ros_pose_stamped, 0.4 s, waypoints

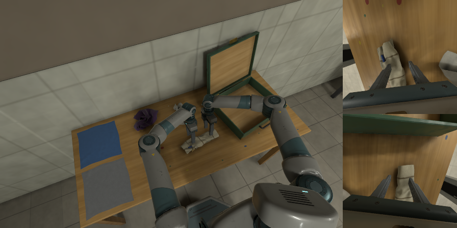R 607 -180 39, -26 0 -97, -97 0 26, 63. L 600 -44 37, -26 0 -97, 97 0 -26, 63. Base. Camera 139 231 1168, 52 -16 -84, -36 -93 -4
right_pose: {position: {x: 0.6068, y: -0.1802, z: 0.0389}, orientation: {x: 0.701, y: -0.701, z: -0.093, w: 0.092}}
right_gripper: {position: 0.0632}
left_pose: {position: {x: 0.6003, y: -0.0443, z: 0.0374}, orientation: {x: -0.702, y: -0.699, z: 0.093, w: 0.094}}
left_gripper: {position: 0.0632}
base: {forward: 0.0000, left: 0.0000, turn_left: 0.000}

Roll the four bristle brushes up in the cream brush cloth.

right_pose: {position: {x: 0.6048, y: -0.1808, z: 0.0216}, orientation: {x: 0.701, y: -0.702, z: -0.092, w: 0.089}}
right_gripper: {position: 0.0572}
left_pose: {position: {x: 0.5975, y: -0.0453, z: 0.0200}, orientation: {x: -0.703, y: -0.700, z: 0.093, w: 0.090}}
left_gripper: {position: 0.0572}
base: {forward: -0.0001, left: 0.0004, turn_left: 0.000}
